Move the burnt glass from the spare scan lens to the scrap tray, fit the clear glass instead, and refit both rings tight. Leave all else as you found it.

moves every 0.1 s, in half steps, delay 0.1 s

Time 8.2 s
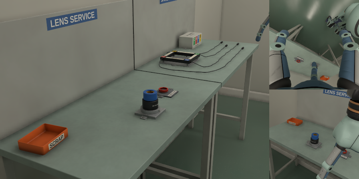C521 R648572585500600499460499408142t500418647i571541647m429541647e645493500

hold
B502502499
B507506498
B515511496
B522517494
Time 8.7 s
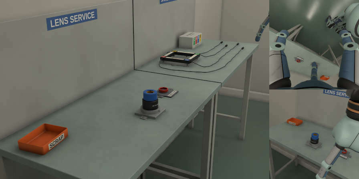C521 R645573584499600499460499408142t500418647i571541647m429541647e641493499

B529523493
B534527491
B538530490
B541532489
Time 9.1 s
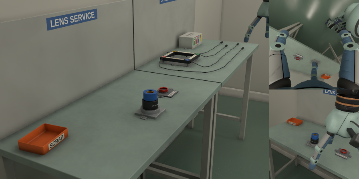C521 R630572580500600499457499409142t500418647i571541647m429541647e624493495

B544535488
B545535488
B544534488
B542532489
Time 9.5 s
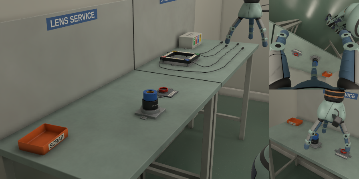C521 R611572575500600499455499411142t500418647i571541647m429541647e607493491

B539531490
B535528491
B530524491
B525519493
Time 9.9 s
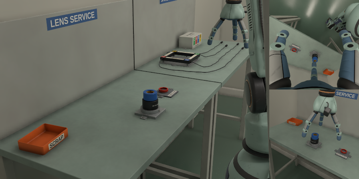C521 R592572570500600499452499413142t500418647i571541647m429541647e582493486

B518514495
B511509497
hold
hold
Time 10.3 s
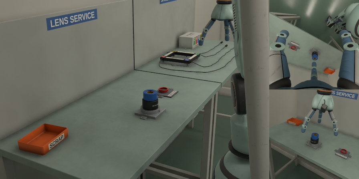C521 R586572569500600499451499413142t500418647i571541647m429541647e575493485

hold
hold
hold
hold
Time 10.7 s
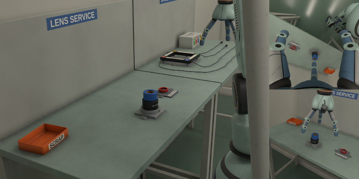C521 R587572569500600499451499413142t500418647i571541647m429541647e575493485

hold
hold
R486506499500520500500t500512500i490494500m510494500
R472512498502544500500
R456520499502568500500t500510499i491495499m509495499
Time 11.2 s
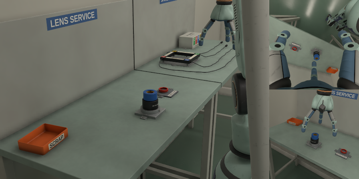C521 R585573569500600499441499419134t500425647i565537647m435537647e575493485

R444526499500588500500t500507499i497499499m503499499
R436530498500600502500t500505500i496498500m504498500
R436530498500602502500t500498501i494496501m506497501
R436528498500602502500t500510502i478487501m522487501
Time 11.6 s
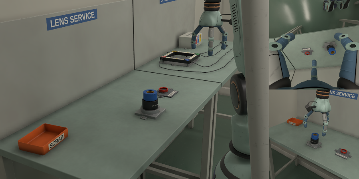C521 R571580569500600500402500482116t500433647i557533647m443533647e572494485

R436530498500602502500t500501500i497498500m503498500
R438532498502600502500t500515500i484491500m516491500
R438532498500600502500t500496499i510506499m490506499
R438530498500600502500
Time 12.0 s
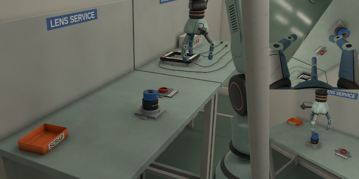C521 R557587568501600500417501555091t500442648i544526648m455526648e570495487

R438530498500600502500i512507499
R438532498500600502500
R440532500500600502500
R440534500502602502500
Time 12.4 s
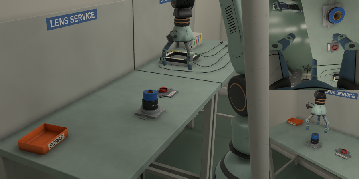C521 R545593568501600500469501595113t500435647i556532647m444532647e567496490

R440534498502600502500
R440534496500600504500m499500500
R440536498500602504500
R442538499500602502500
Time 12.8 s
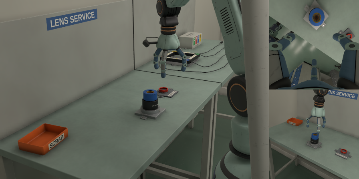C521 R532601567500600500543500590114t500435647i556532647m444532647e562499494

R444538497500600502500
R446542497500600502500
R452544497500596502500
R464540500500578502500
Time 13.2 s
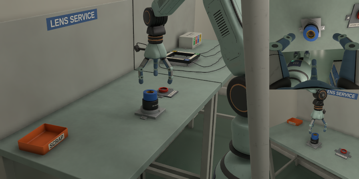C521 R518611566501600500596499528114t500435647i556532647m444532647e554504501

R480530499500556502500
R492516498500530502500
hold
hold
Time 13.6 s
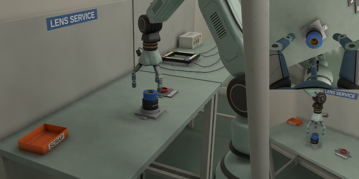C521 R516615566500600500600500501114t500435647i556532647m444532647e552506503

hold
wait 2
R500512502t500506500i496497500m505498500
R500524502t500512500i490494500m510495500
R498536502m510495500
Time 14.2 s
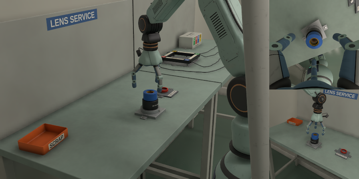C521 R516617566500600500600500502109t500438647i554531647m446531647e552507504

R498544500t500507500i490495500m510494500
R500540500t500504500i490495500m510494500
R502530500t500504500i490494500m510494500
Rt500505500i490494500m510494500
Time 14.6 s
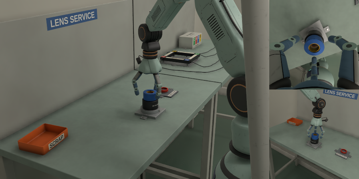C521 R515625567500600499600500502083t500448647i542524647m458524647e550510507

R500504500t500507500i490494500m510494500
Rt500511500i490494500m510494500
Rt500512500i495497500m505497500
Rt500513500i499499500m501499500
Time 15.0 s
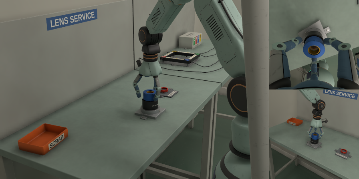C521 R516626567500600500600500502060t500458647i531518647m469518647e550510507

Rt500506498i489494496m511494496
Rt500513494i475486489m525486489
R500500500500496500500t500520491i468481483m532481483
R498498500502476500500t500521492i468482483m532482483
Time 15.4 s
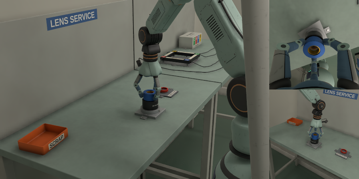C521 R516627567500600500600500502053t500465646i530517646m470517646e550510507

R498496500502450500500t500524490i464480479m536481479
R498496500500422500500t500525490m539482478
R498496500500404500500
R498496500500398500500t500524490
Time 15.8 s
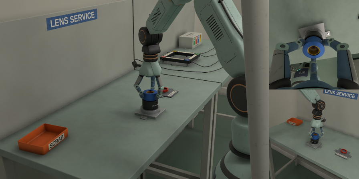C521 R516627567500600500589500545051t500465645i528517646m470515646e549510507

R500496498502394500500
R500496498502394500500m538482479
R500496498500394498500
R500496500500394498500
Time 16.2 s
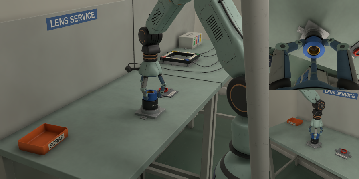C521 R515627567500600500530500595051t500465645i529516646m470516646e549510507

R500496500500392500500
R502496500500392500500
R502496500500394500500i464479479m539482478
R502496500502394500500
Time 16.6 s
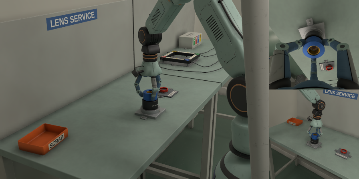C521 R515627567500600500452500588051t500465645i529516646m470516646e549510507

R502496500502394498500
R502496500500392498500
R502496500500392498500t500524491i463481479m537481479
R502496500502392500500
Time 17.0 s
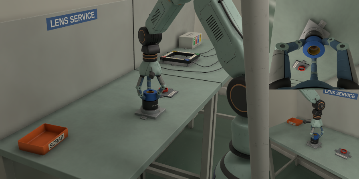C521 R515627567500600499403500526051t500465645i530515646m471516646e549510507

R502496500502394500500
R502496502502394498500
R502496502502394498500
R502496502502394500500t500522491i464481479m536482479
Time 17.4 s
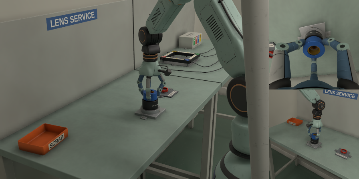C521 R515626566500600500414500449051t500465645i529516646m471516646e549510507

R502496502502392500500
R500496502502392498500
R500496502502398498500
R500496504502414500500
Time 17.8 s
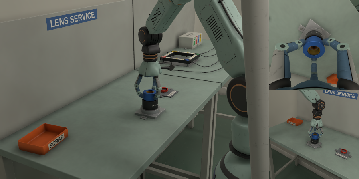C521 R516626566500600499477499403051t500465645i529516646m471516646e549510507

R500496504502438500500
R500496502502464500500
hold
hold
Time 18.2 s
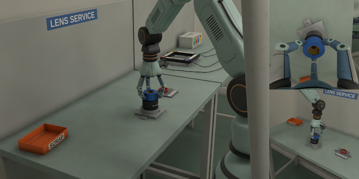C521 R516626566501600500517499401051t500465645i529516646m471516646e549510507

Rt500517494i471485486m529486486
R500496504500504502500t500506499i490494497m511495497
Rt500499500i501500500m499500500
R500496502502506500500t500497500i502501500m498501500
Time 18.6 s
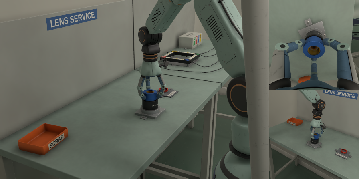C521 R516626567500600499516499401054t500465645i530517647m469517647e550510507

R500498502502526500500t500495500i504502500m496502500
R500500500500550500500t500491501i508505500m493504500
R500500500500576500500t500495501m493504500
R500500500500596502500t500497501i504503500m496503500
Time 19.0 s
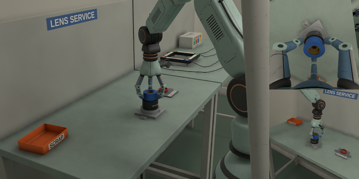C521 R516626567500600500480500402069t500457646i537521647m463521647e550510507

R500500500500604502500i501501500m499501500
R500500500498604500500
R500502500498608500500
R500502500500604500500
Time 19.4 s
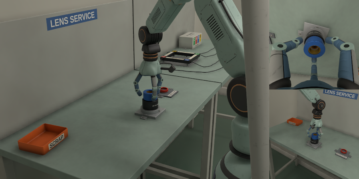C521 R516626567500600500422500438072t500456647i538522647m462522647e550510507

R500500500500604502500
R500498500500606502500
R500500500500606500500
R500500500498606500500
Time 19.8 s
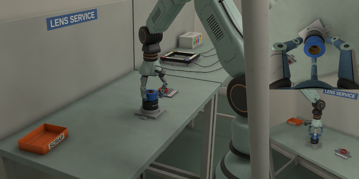C521 R516626567500600500403500523072t500456647i538522647m462522647e550510507

R500500500498606502500
R500500500500606502500
R500500500500604500500
R500500500500606500500
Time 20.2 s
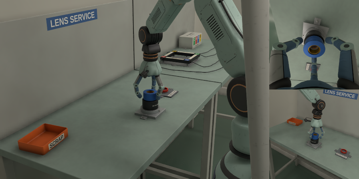C521 R516626567500600500448500586072t500456647i538522647m462522647e550510507

R500500500500606502500
R500500500500606502500
R500500500500604500500
R500500500498606500500
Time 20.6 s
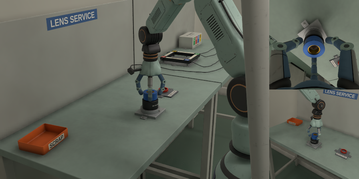C521 R516626567500600500525500597072t500456647i538522647m462522647e550510507

R500500500500606502500
R500500500500606502500
R500500498500606502500
R500500500500602500500
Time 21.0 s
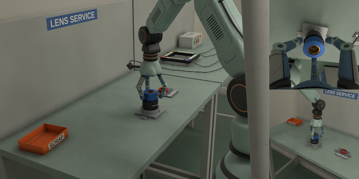C521 R516626567500600500582500557072t500456647i538522647m462522647e550510507

R500500500500586500500
R500500500500564500500
R500500500500534500500
R500500500500510500500
